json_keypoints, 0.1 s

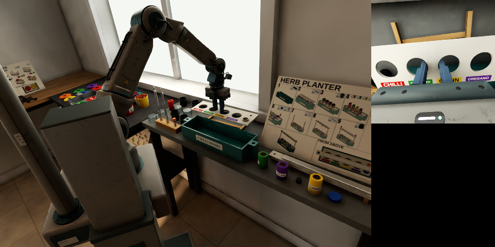R 316 -481 99, 1 -1 -100, -85 -52 0, 25. Base. Camera -617 -125 624, 85 -17 -50, -27 -95 -14
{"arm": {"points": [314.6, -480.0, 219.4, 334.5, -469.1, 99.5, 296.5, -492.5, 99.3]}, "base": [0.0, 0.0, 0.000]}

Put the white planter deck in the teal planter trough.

{"arm": {"points": [271.8, -447.7, 227.3, 286.9, -439.1, 107.2, 256.5, -457.1, 107.3]}}
